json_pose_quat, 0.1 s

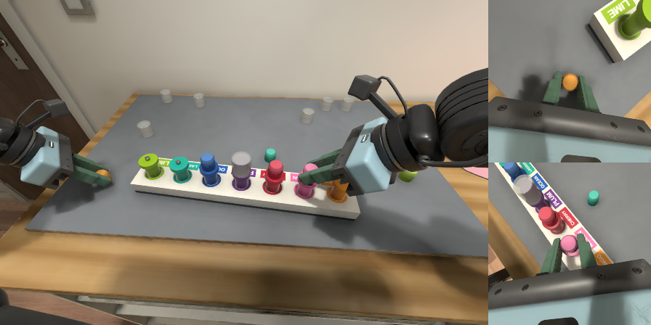R 470 -61 101, 26 58 -77, 91 -42 -1, 26. L 445 369 32, 35 -35 -87, -72 -70 0, 25. Base. Head 10 46. Camera 216 14 369, 69 12 -72, 17 -98 0
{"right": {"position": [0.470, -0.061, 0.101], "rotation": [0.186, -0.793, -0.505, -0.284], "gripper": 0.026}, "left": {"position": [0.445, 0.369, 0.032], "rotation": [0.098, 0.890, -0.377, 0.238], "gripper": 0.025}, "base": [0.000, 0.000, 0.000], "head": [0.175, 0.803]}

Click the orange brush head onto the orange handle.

{"right": {"position": [0.470, -0.061, 0.080], "rotation": [0.183, -0.798, -0.507, -0.270], "gripper": 0.001}, "left": {"position": [0.446, 0.369, 0.031], "gripper": 0.000}, "head": [0.175, 0.801]}
